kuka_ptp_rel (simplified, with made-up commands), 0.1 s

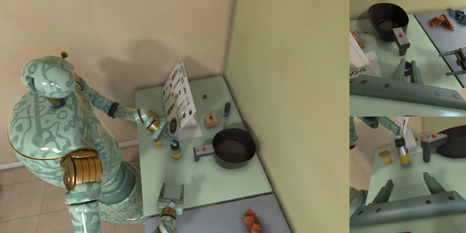R joints -34 62 -1 106 -39 45 -132, 321 -300 78, 50 81 -31, 85 -53 1, 80. L joints 29 0 -54 113 38 -93 -139, 415 -125 168, 49 -57 -66, -76 -65 0, 15. Torso joints 344. Base. Camera 276 -597 1071, 19 55 -82, 90 -42 -8

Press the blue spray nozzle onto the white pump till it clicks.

R: PTP_REL {A1 0.12, A2 0.00, A3 -0.08, A4 -0.10, A5 -0.01, A6 0.07, A7 0.01}
L: PTP_REL {A1 0.03, A2 0.05, A3 -0.13, A4 -0.38, A5 -0.21, A6 0.51, A7 -0.14}
L: GRIP(6.7)
